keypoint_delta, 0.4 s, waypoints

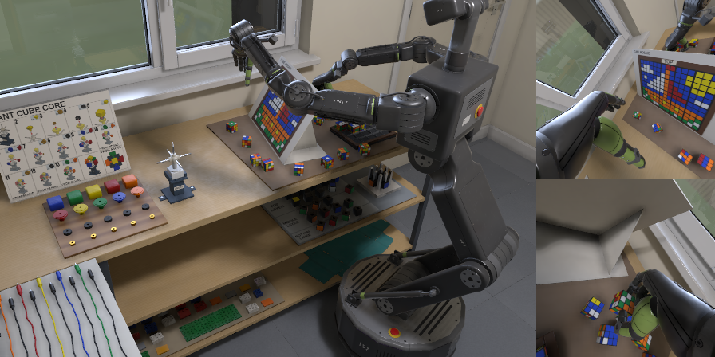R 251 982 1984, 1 100 0, -92 1 39, 18, tips 17 24 107, 18 70 108, 6 44 64, -10 41 58, -21 41 52. L -51 748 1684, 0 100 1, -1 1 -100, 96, tips 15 12 123, 21 -106 124, 4 -106 125, -13 -107 122, -28 -104 102. Base. Camera 1086, 2 58 82, 100 -3 0

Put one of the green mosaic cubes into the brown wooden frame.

R565492471486501518511500481t501510497i501490497m500501499r499501499l500501499 L501500501500499500500499500 B500500500
